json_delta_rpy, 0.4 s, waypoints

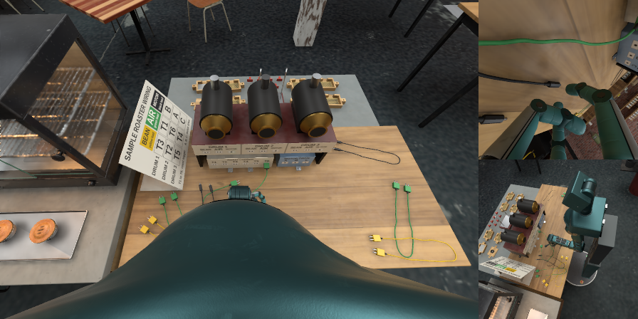R 326 -111 42, 16 -64 -75, 19 -73 66, 34, tips 0 29 107, 20 12 152, -20 11 153. Base. Head -3 60. Camera 96 -3 852, 50 -2 -87, -5 -100 0

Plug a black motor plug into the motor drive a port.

{"arm": {"position": {"x": -0.1, "y": -0.4, "z": -33.3}, "rotation": {"roll": -0.8, "pitch": -0.4, "yaw": -0.3}, "thumb": {"thumb_x": 0.0, "thumb_y": 0.0, "thumb_z": -0.4}, "index": {"index_x": 0.1, "index_y": -0.3, "index_z": 0.4}, "middle": {"middle_x": 0.2, "middle_y": 0.1, "middle_z": -0.2}}, "base": {"forward": 0.1, "left": 0.0, "turn_left": 0.0}}
